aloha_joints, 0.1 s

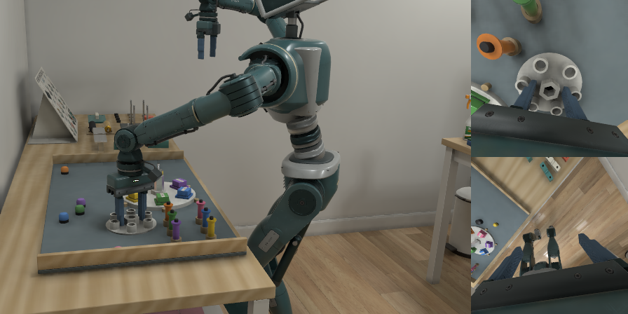R joints 138 42 -108 106 -52 96 -120, 378 -174 389, 0 0 -100, 0 -100 0, 110. L joints 90 98 -115 97 -93 65 -31, 294 563 32, 0 0 -100, 51 86 0, 51. Torso joints 400. Base. Camera -329 1688 557, 29 -92 -27, -95 -31 4
[1.563, 1.717, -2.001, 1.692, -1.632, 1.138, -0.543, 0.46, 2.415, 0.735, -1.887, 1.846, -0.914, 1.680, -2.096, 1.00, 0.400, 0.000, 0.000, 0.000]

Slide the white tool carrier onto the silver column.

[1.563, 1.717, -2.000, 1.692, -1.632, 1.139, -0.543, 0.22, 2.415, 0.735, -1.887, 1.846, -0.914, 1.680, -2.096, 1.00, 0.400, 0.000, 0.000, 0.000]
